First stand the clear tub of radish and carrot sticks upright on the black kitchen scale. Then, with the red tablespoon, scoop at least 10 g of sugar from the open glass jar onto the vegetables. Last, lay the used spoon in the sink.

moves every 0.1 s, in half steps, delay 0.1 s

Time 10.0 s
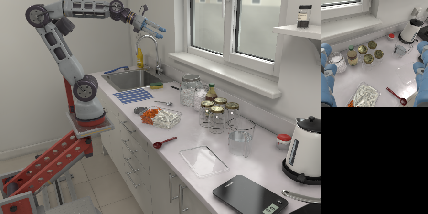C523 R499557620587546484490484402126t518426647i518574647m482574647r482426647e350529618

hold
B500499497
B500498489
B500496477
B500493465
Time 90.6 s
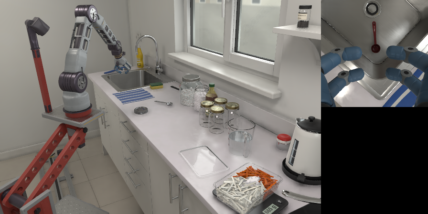C523 R422655796516591539593500463032t519476631i518524631m482524631r482476631e386536706

hold
hold
hold
hold
hold
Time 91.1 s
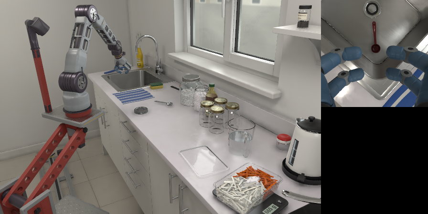C523 R422655797516591539593500463032t519476631i518524631m482524631r482476631e386536706

done
